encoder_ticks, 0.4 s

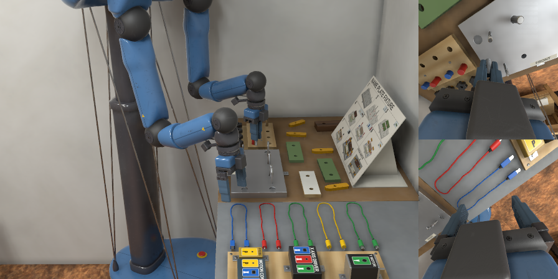R joints 16 8 112 0 -112 -14, 475 -329 139, 13 -4 -99, -4 -100 4, 94. L joints -18 -8 122 -1 -114 5, 359 126 95, 0 1 -100, -23 -97 -1, 11. Torso joints 773. Base. Camera 1046 -1546 964, -42 79 -44, 89 46 -3
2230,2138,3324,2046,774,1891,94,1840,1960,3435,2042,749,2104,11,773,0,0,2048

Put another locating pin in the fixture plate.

2230,2138,3324,2047,774,1890,94,1670,2061,3315,2045,770,2233,0,773,0,0,2048
